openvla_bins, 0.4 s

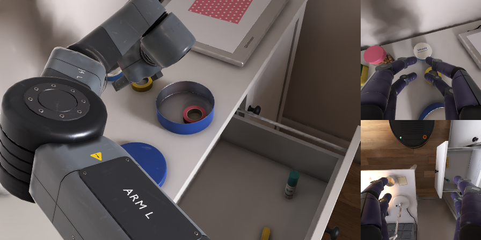R 434 47 632, 2 66 75, -87 -36 34, 151, tips 22 -87 176, 22 87 176, -22 87 176, -22 -87 176. L -131 -117 1110, -42 11 90, 76 -50 41, 18, tips 22 19 176, 22 -19 176, -22 -19 176, -22 19 176. Camera 1629, -2 -66 -75

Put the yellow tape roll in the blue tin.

128 128 128 128 128 128 255 128 128 128 128 128 128 128 128 128 128 128 128 133 124 136 127 112 109 31 128 128 128 128 128 128 128 128 128 128 128 128
